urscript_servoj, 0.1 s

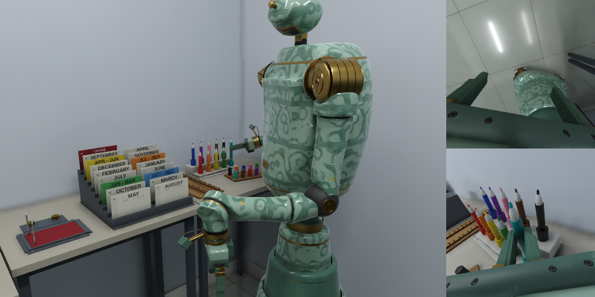R joints -32 21 71 65 142 -73 -78, 114 -700 912, 93 -24 -26, -25 -97 0, 15. L joints 2 -1 2 98 39 -119 38, 355 247 775, 0 0 -100, 0 -100 0, 110. Torso joints 413. Base. Camera 474 1032 1321, -17 -96 -23, -98 18 -1
servoj([-0.5560, 0.3607, 1.2425, 1.1357, 2.4809, -1.2794, -1.3538]) # right
rq_move(221) # right
servoj([0.0417, -0.0165, 0.0330, 1.7082, 0.6857, -2.0719, 0.6661]) # left
rq_move(0) # left
set_torso([0.413])
set_base([0.000, 0.000, 0.0000])

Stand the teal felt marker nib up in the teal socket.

servoj([-0.5339, 0.3711, 1.2404, 1.0890, 2.4835, -1.2972, -1.3780]) # right
rq_move(255) # right
set_base([0.000, 0.000, 0.0002])
